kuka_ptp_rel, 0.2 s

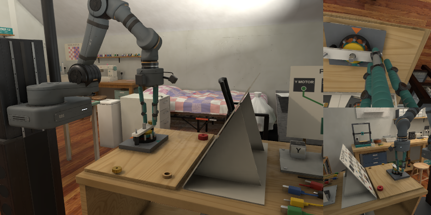R joints -42 41 16 119 -14 53 117, 479 112 90, 0 0 -100, -77 63 0, 33. Torso joints 729. Base. Camera 891 -716 330, -40 90 -20, 92 40 -2

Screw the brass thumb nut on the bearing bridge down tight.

PTP_REL {A1 3.26, A2 -4.85, A3 -0.75, A4 1.27, A5 -0.08, A6 -0.49, A7 -23.15}
